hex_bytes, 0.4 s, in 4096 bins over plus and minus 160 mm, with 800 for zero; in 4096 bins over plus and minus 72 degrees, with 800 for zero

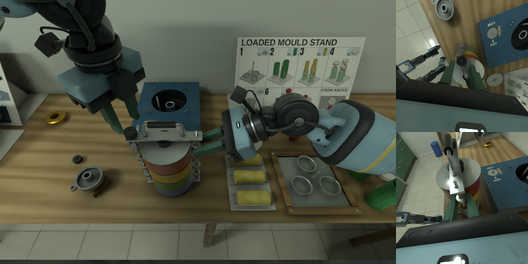R 2 347 247, -86 51 0, -1 -1 100, 21. L -142 255 244, -2 100 1, 52 0 86, 34. Base. Head 0 50. Camera 1319, 0 77 64, 100 0 0

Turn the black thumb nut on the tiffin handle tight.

800800800800800800FFF7FC8018557FC8037FDB18800800800800800
